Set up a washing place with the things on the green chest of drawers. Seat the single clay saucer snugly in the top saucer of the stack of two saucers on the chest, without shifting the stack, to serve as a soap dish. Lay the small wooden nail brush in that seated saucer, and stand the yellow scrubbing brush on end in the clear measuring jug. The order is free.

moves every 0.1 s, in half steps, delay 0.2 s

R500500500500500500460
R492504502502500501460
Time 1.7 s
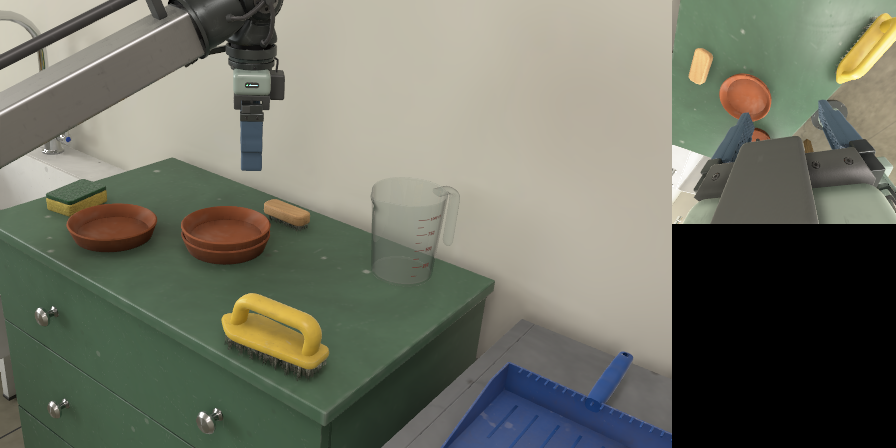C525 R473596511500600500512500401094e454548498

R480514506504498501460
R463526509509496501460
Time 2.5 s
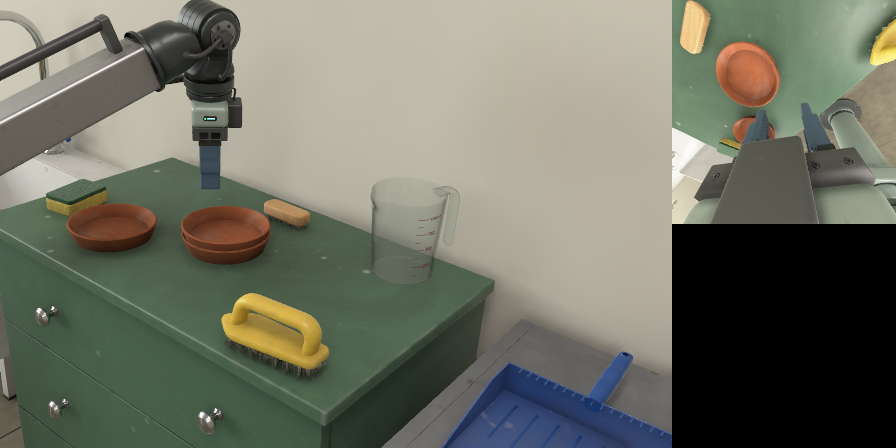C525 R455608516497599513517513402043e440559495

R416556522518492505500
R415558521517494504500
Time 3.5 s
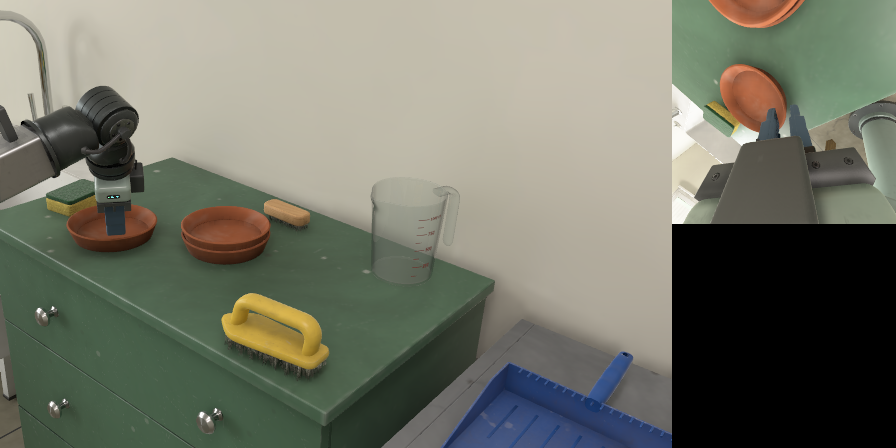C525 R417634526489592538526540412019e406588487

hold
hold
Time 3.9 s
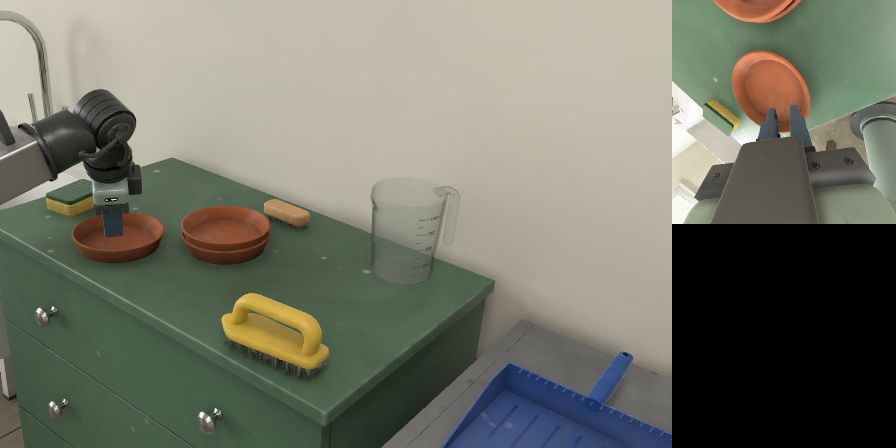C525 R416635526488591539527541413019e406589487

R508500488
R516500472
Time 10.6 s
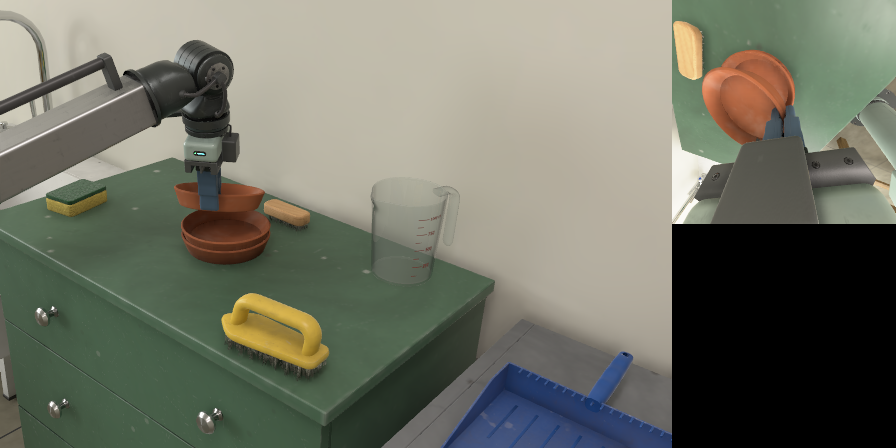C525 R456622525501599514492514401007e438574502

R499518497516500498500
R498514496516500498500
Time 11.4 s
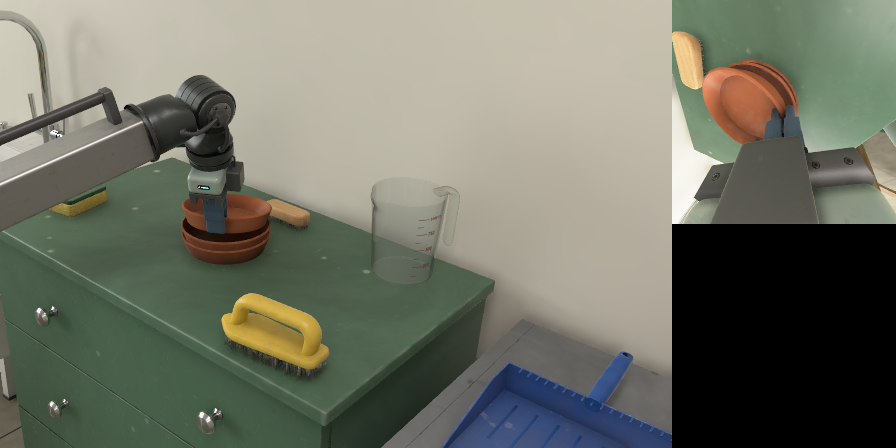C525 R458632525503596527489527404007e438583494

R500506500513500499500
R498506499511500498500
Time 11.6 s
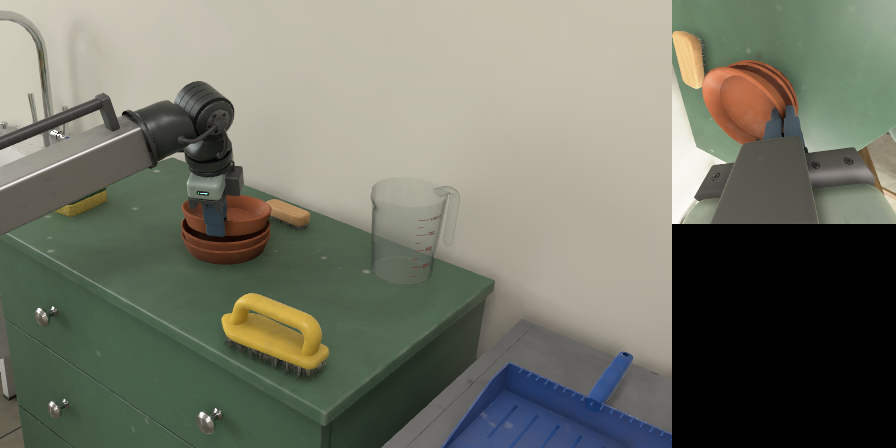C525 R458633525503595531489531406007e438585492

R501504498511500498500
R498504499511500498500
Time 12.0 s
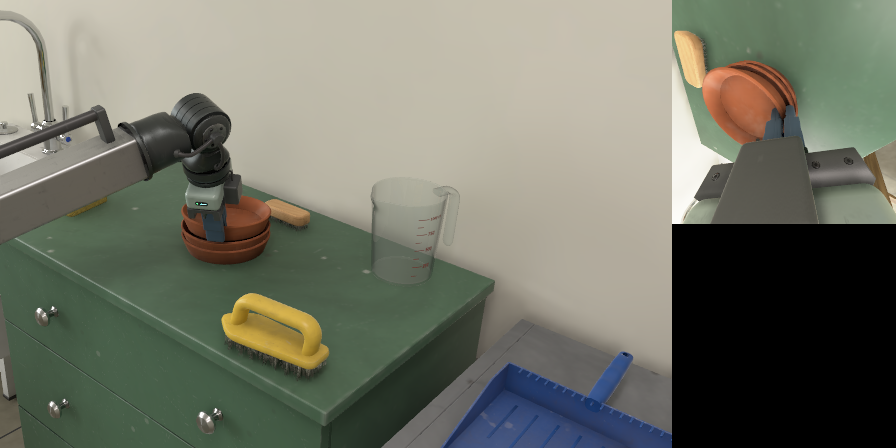C525 R458635525504593537490537408007e437588489

hold
hold
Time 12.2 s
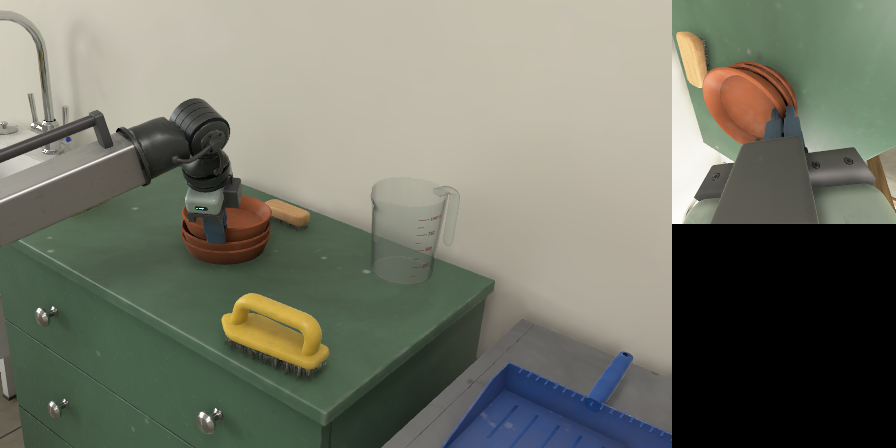C525 R458636525504592539490539409007e436589488

hold
hold
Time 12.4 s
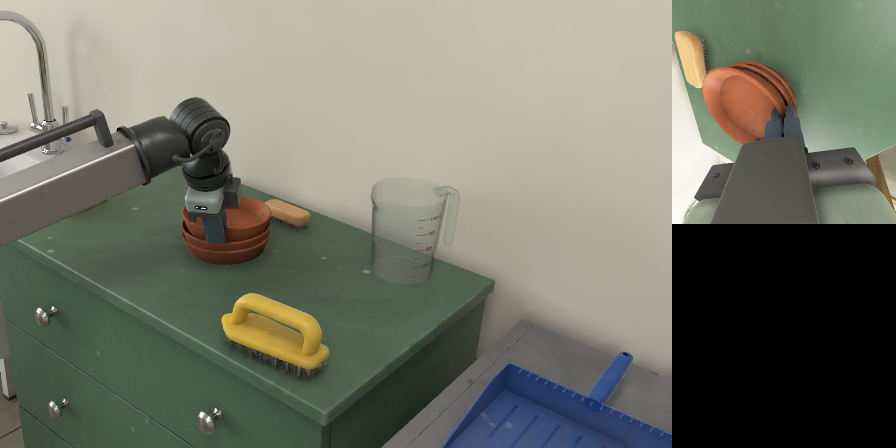C525 R458636525505592538490538408007e437589488

hold
hold
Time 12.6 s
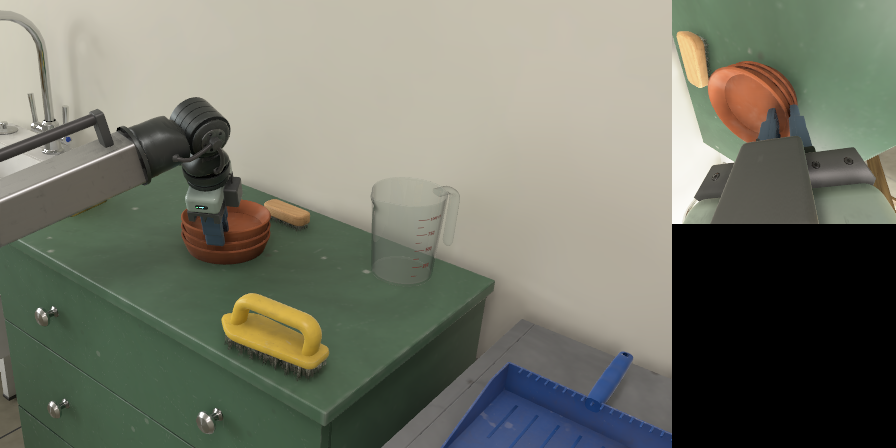C525 R459636525505592539490539408018e437589488

hold
hold
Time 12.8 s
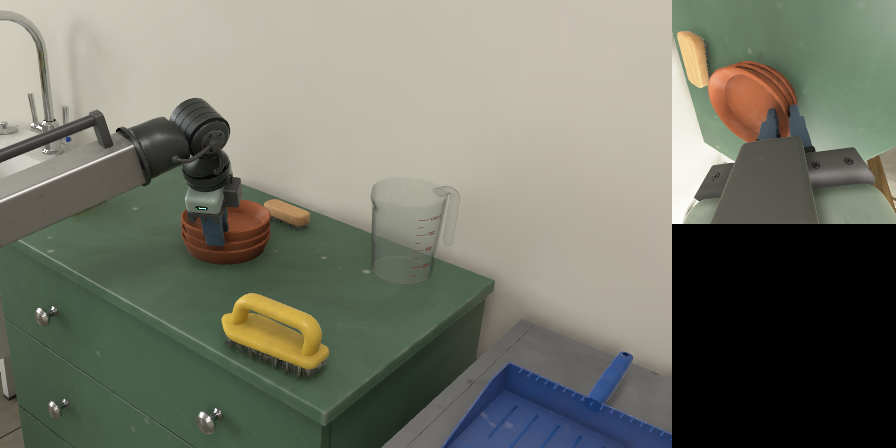C525 R459636525505592539490539409018e436589488

hold
R498486492
R499470487
R504456483494498501500
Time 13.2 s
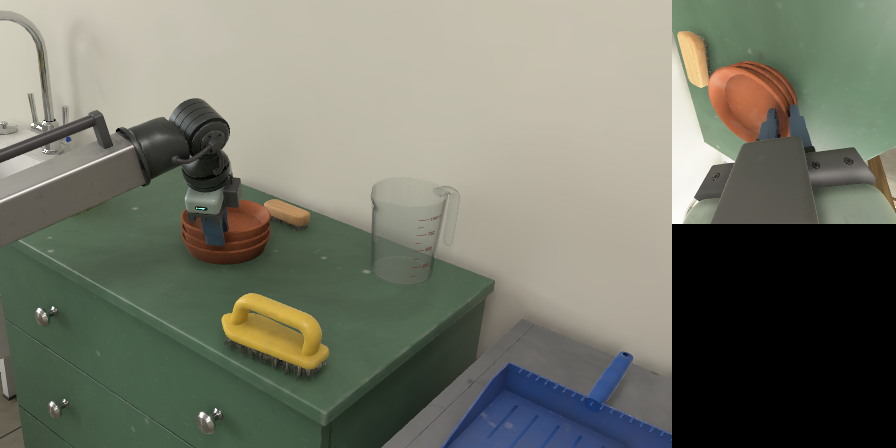C525 R459636525505592539490540409018e436589488

R512456486486498503489
R523472498475496502500
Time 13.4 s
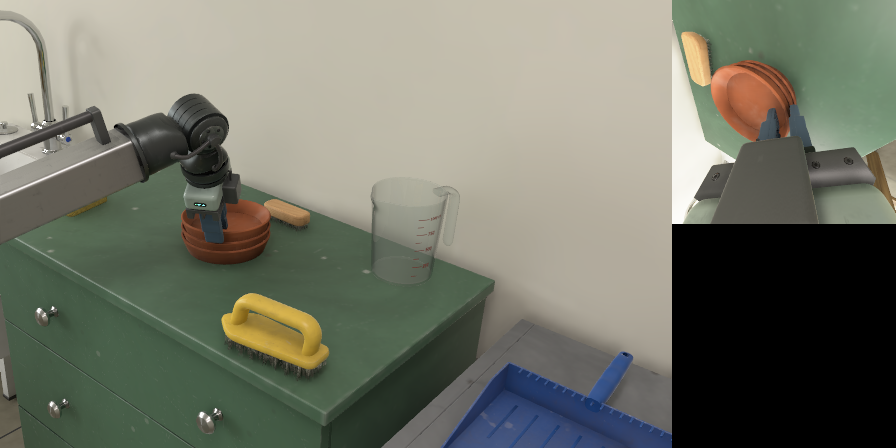C525 R458634524505592539490540409018e436586486

R531492511467496503500
R536504518465496503500
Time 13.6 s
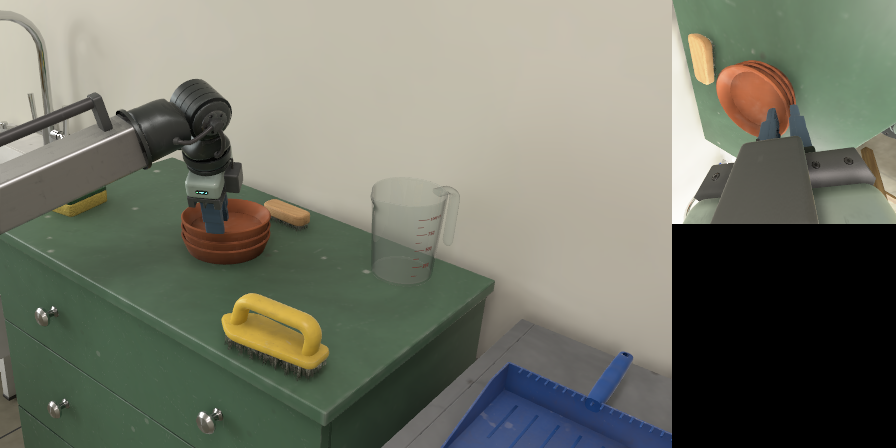C525 R459628522504593535490536407018e438581487

R537506517465496503500
R531510515467496503500
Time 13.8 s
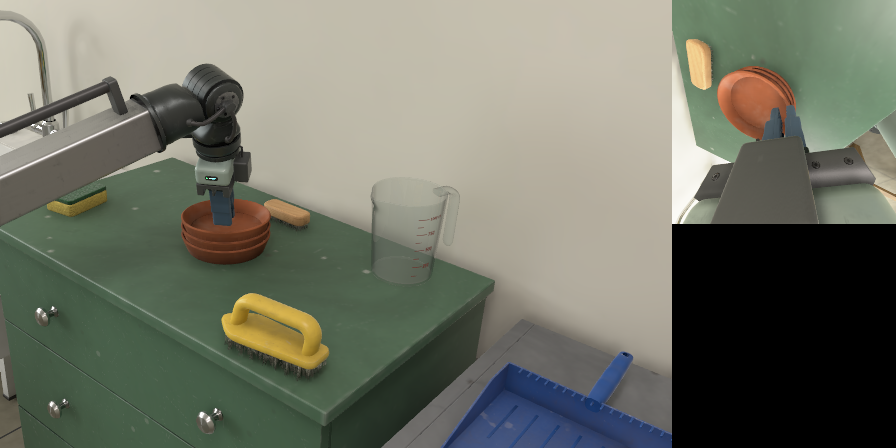C525 R461627523503596527492528404009e442578494

R521512511476496501500
R513518506486498500500
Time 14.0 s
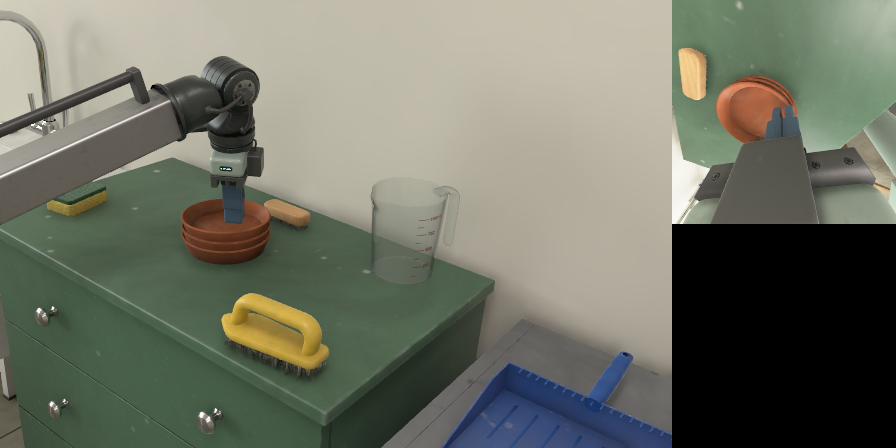C525 R466628525501599511493512401005e447577503

R504524501
R500522500
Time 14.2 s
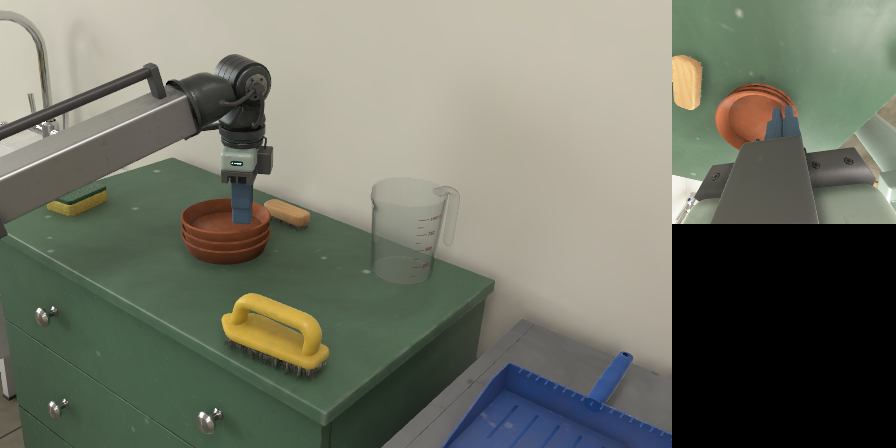C525 R469629526500600502494502400005e450578510

R500516500
R500508500
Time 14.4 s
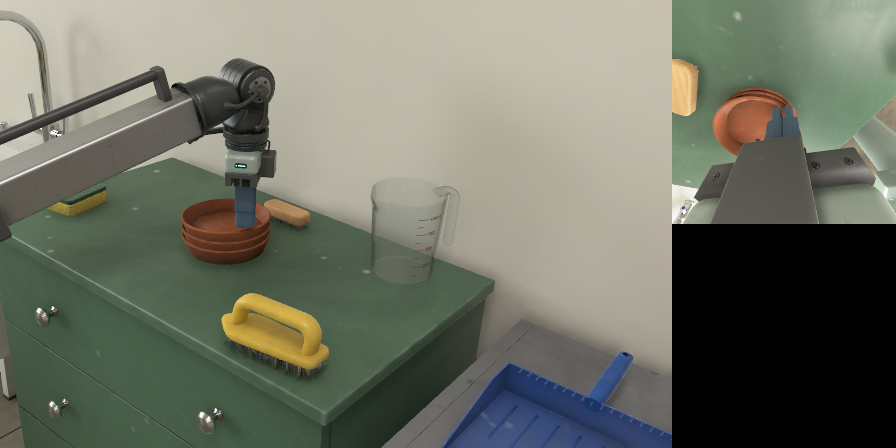C525 R469631526500600500494500400005e451580511

hold
hold
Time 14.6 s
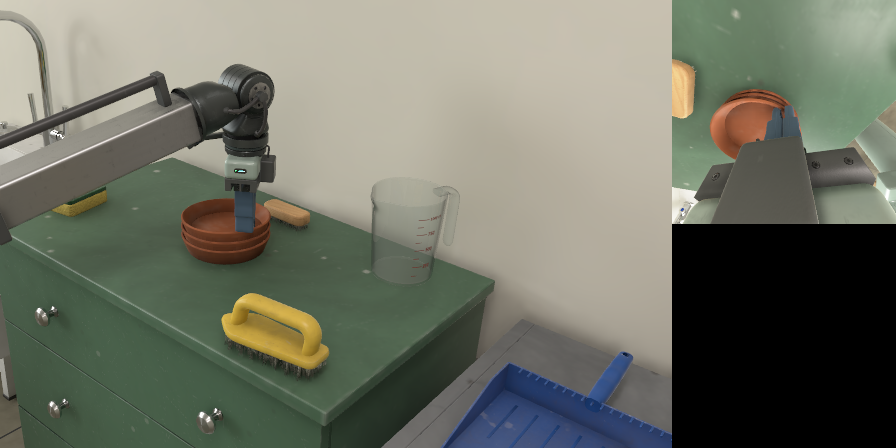C525 R469633526500600500494500400005e451581511

hold
hold
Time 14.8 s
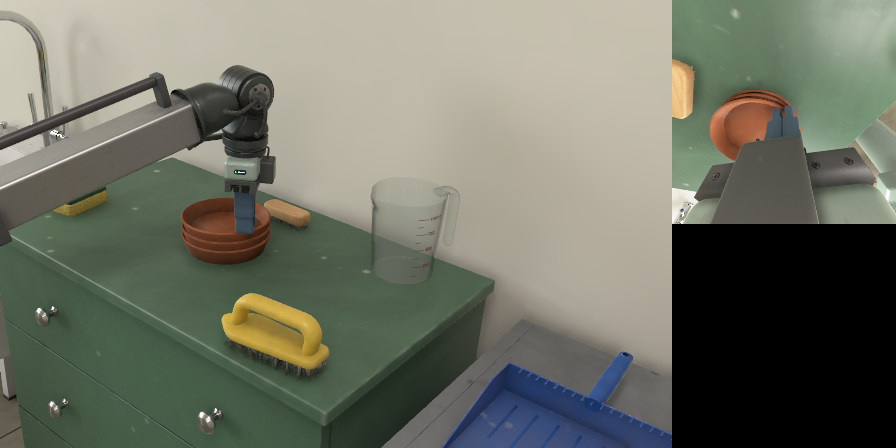C525 R469633526500600500494500400005e451582511

R501484498
R502464501
R503442509500504500500
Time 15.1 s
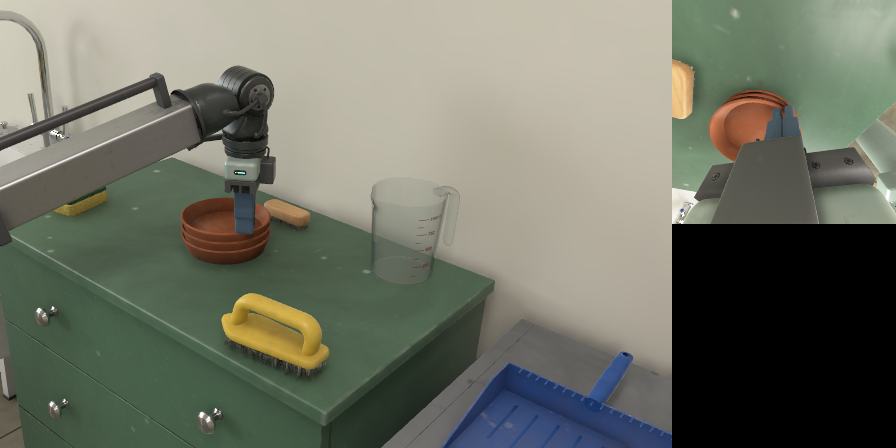C525 R469633526500600500494500400005e451582511

R509438523500510500540
R518456550502520501540
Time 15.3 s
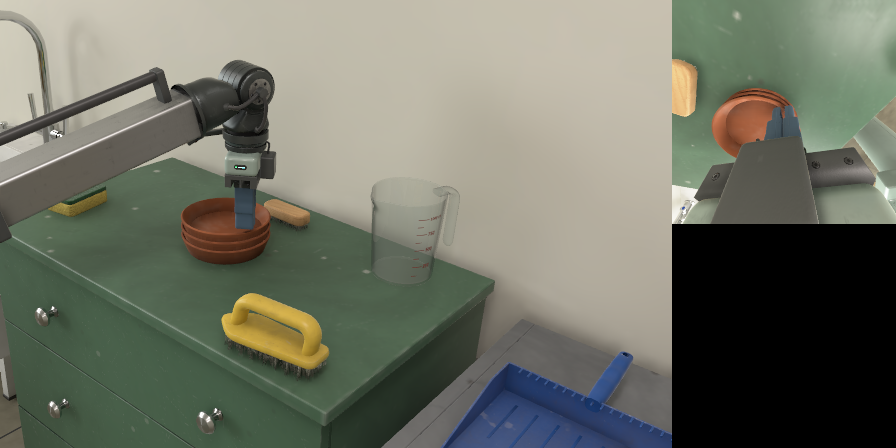C525 R469631526500600500494500400005e451579511

R528484578502530501540
R533500593500538500540
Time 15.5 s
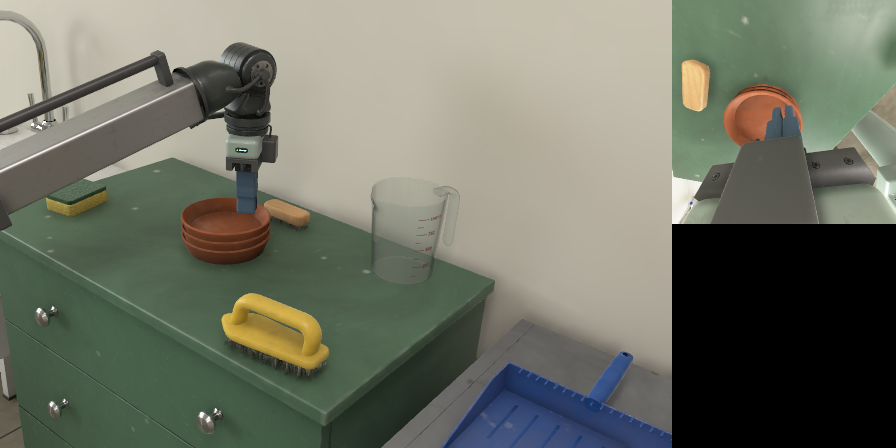C525 R470623528500600500491500400005e452572513

R533504593500540500540
R532512590500540500539
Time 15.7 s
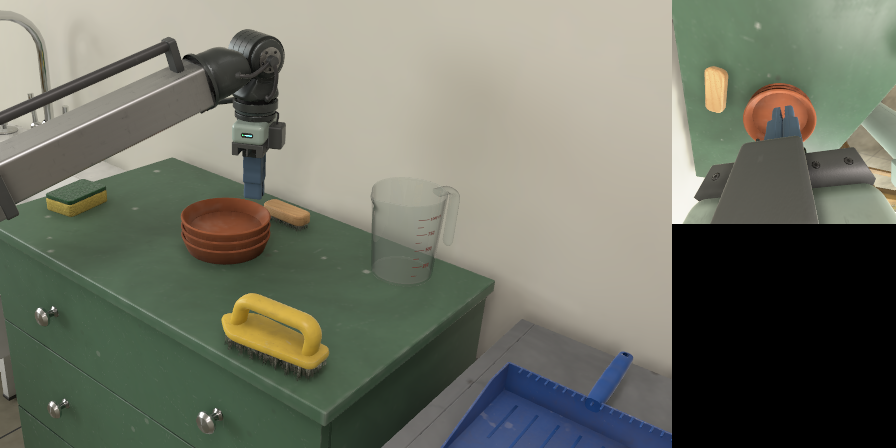C525 R473621536500600501481501402008e455570520

R532520583502538501500
R528532578500536500500
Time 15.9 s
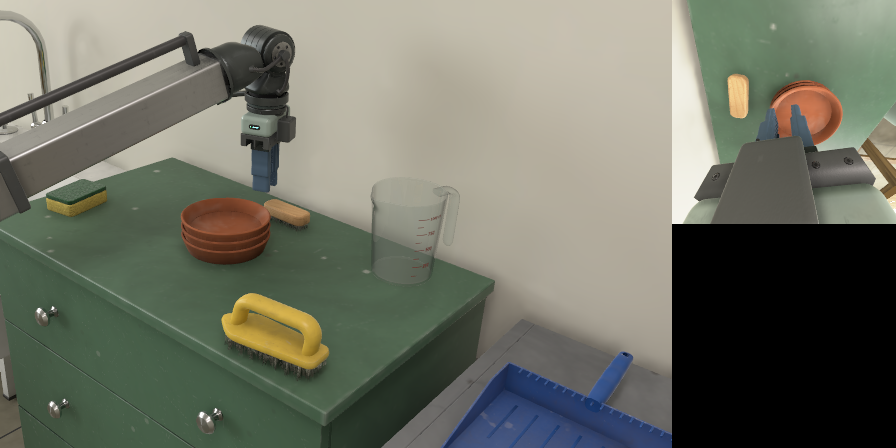C525 R477621546500600500466500406026e459570530

R524540561500532500500
R517538544500524500500
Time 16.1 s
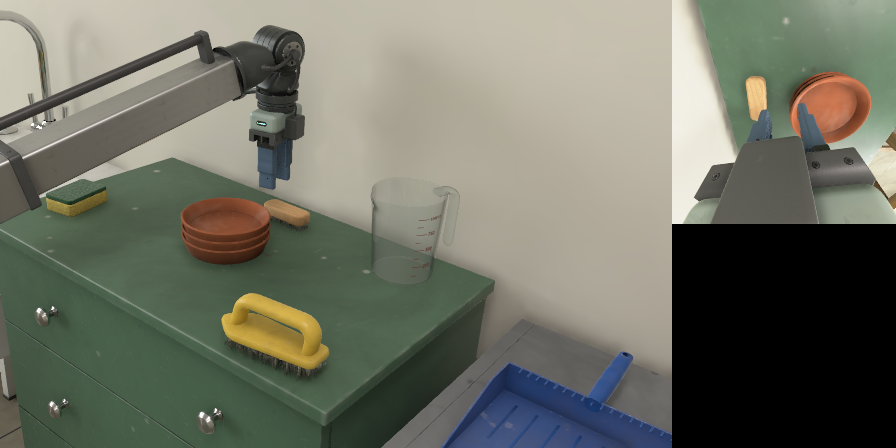C525 R480623555499600501453500412044e463572538

R511528527500516500500
R505516515
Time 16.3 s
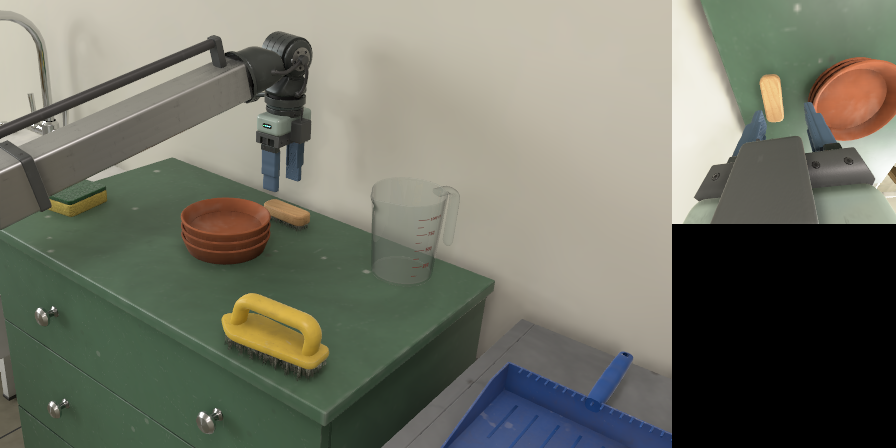C525 R483628562499600500443500418056e465576545

hold
hold
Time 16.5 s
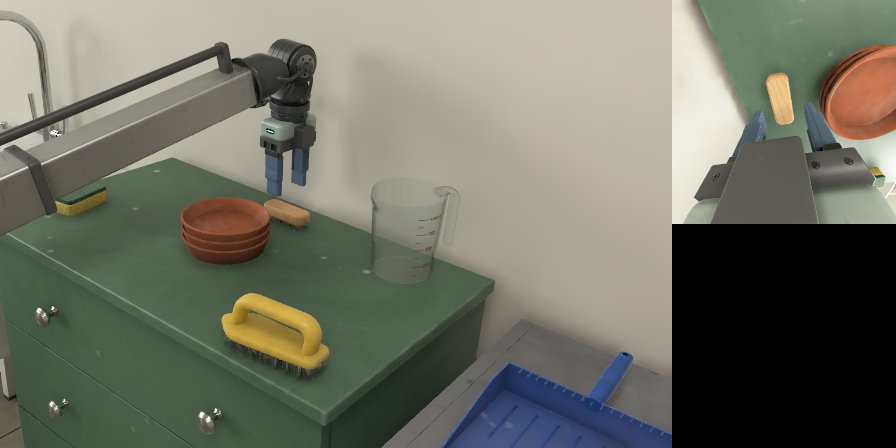C525 R484630565499600500438500421056e467579548

hold
hold
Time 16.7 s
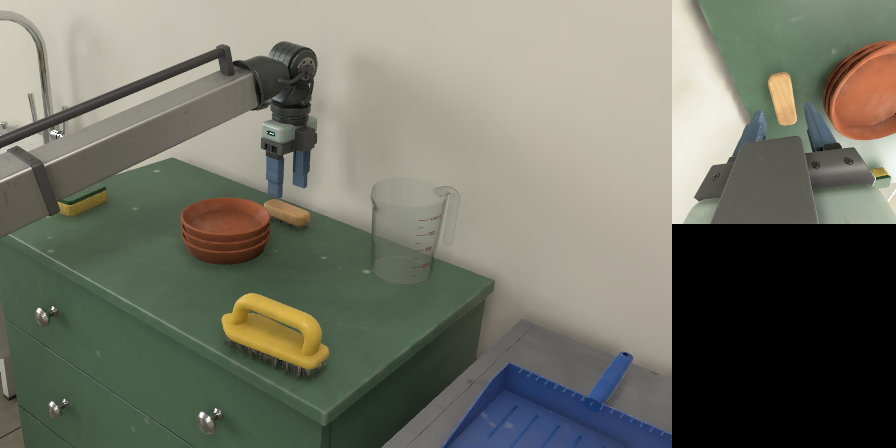C525 R484631566499600500437500422056e467579549

R500510500
R500524500
R500536500
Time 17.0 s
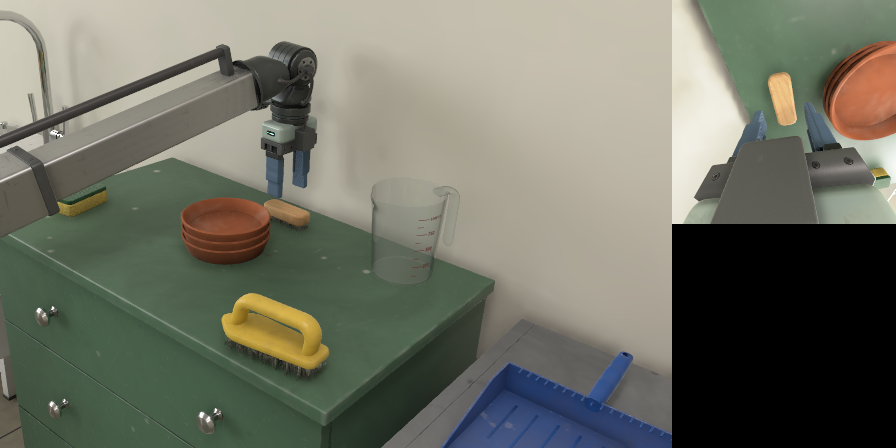C525 R484631566499600500437500422056e467579549

R500538500499502497500
R500538500
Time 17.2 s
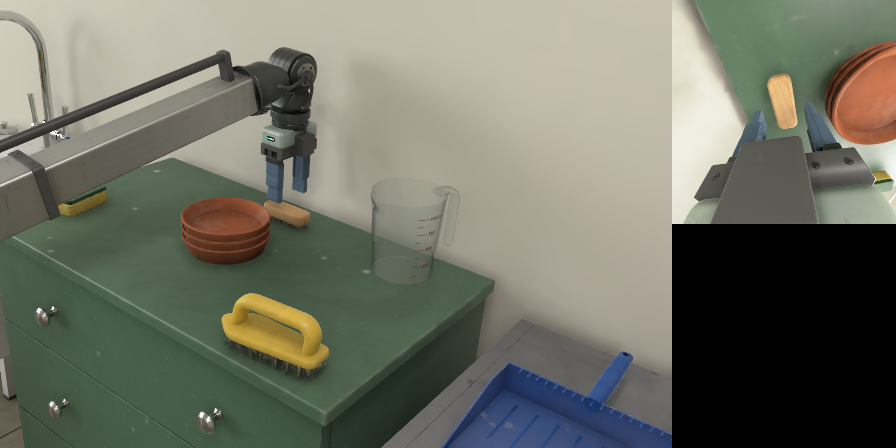C525 R484634566499600500437500422056e467581549

R500534500500500500500
R500532500
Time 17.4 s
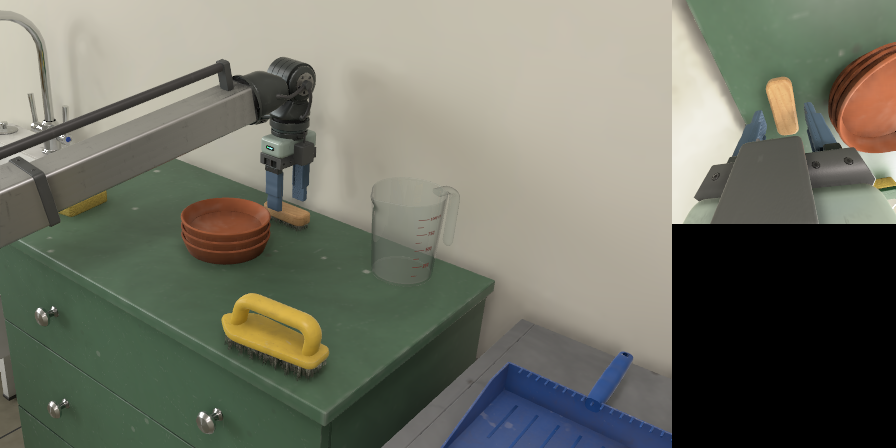C525 R484639566500600500437500423056e467585549

R500524500
R500512500
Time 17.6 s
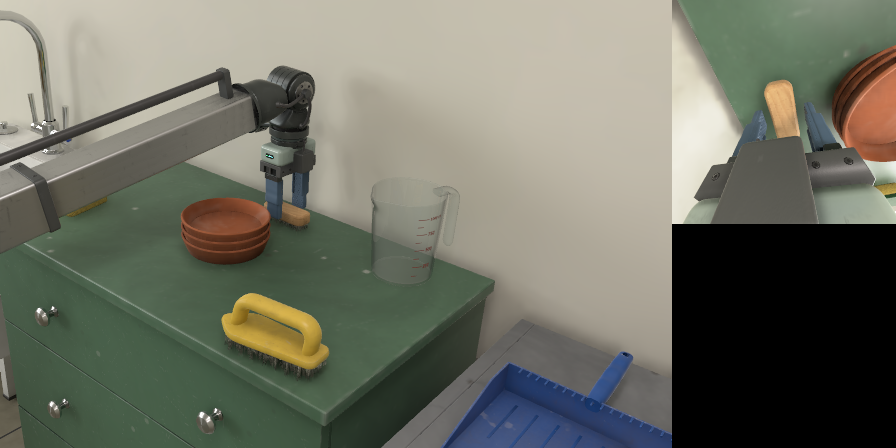C525 R484642566500600500437500423056e466589549

hold
R500500500
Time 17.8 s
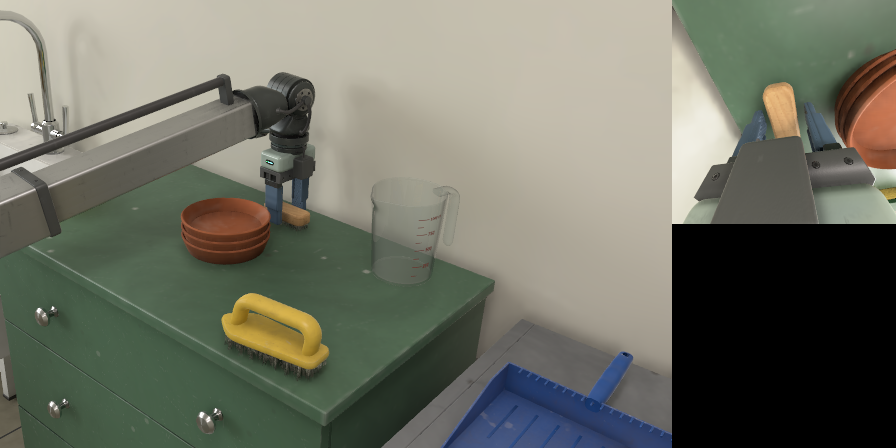C525 R484645566500600500437500423056e467591549

hold
hold
R500500500500500500460
R500500500500500500460
R500500500500500500460
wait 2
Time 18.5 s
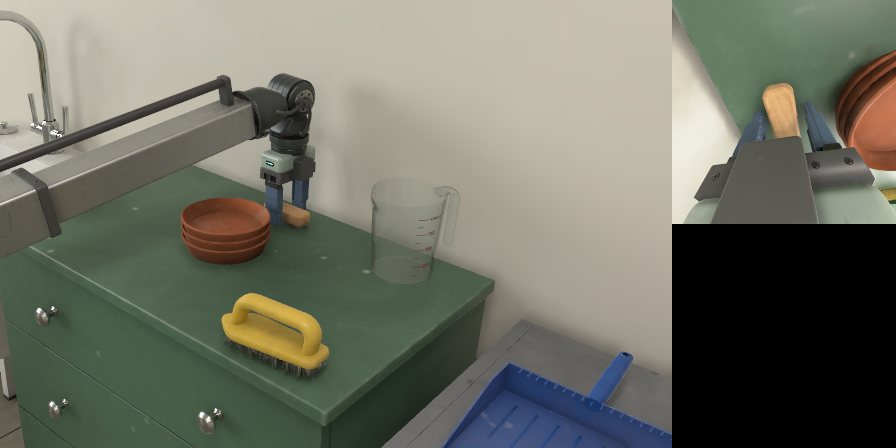C525 R484645566500600500437500423056e467592549

R500500500500500500460
R500500500500500500462
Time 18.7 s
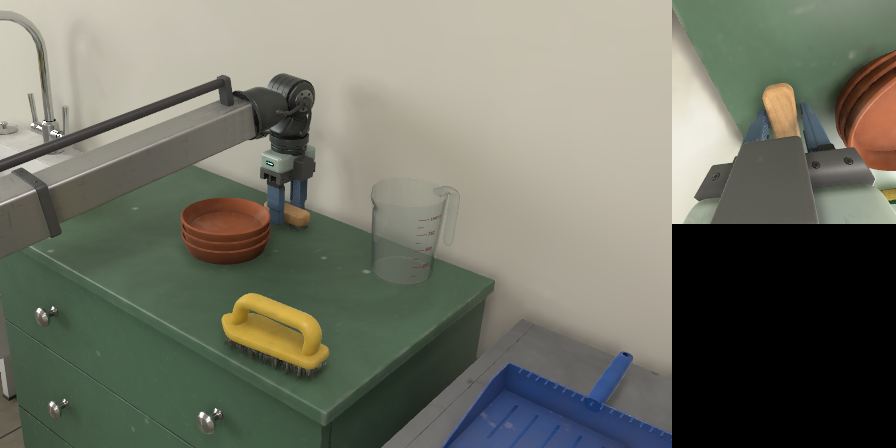C525 R484645566500600500437500423042e467592549

hold
R500490500
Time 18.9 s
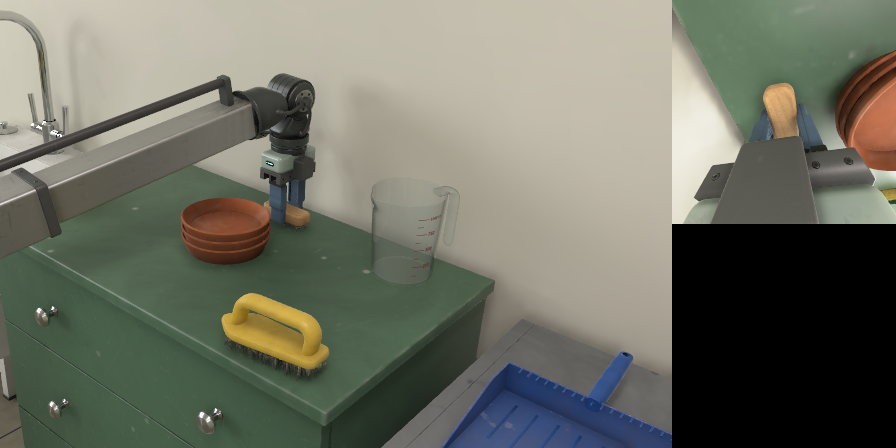C525 R484645566500600500437500423035e467592549

R498476499
R492452497500498500500
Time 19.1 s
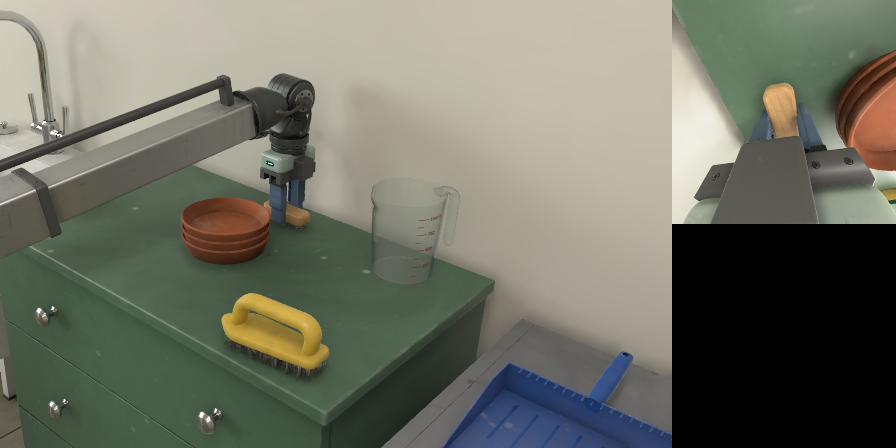C525 R484645566500600500437500423035e467592549

R482432491500496500500
R468422479500494500500
